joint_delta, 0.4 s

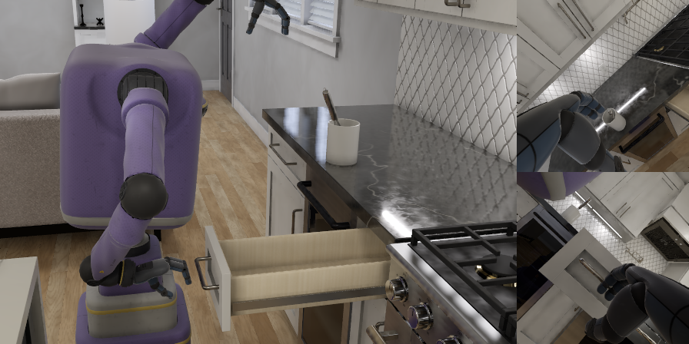R joints 0 69 -109 104 91 102 -35, 109 -388 28, 64 -2 -77, 77 0 64, 42, tips 17 12 106, 26 69 107, 7 69 107. L joints 140 8 -84 86 98 -98 79, 413 -25 599, 0 0 -100, -100 0 0, 83, tips 17 11 104, 26 -92 107, 7 -92 107. Torso joints 362. Camera -6 -1653 777, 23 91 -34, 97 -23 2

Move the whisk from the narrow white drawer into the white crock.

R508503505506504489499501t500500500i500500500m500500500
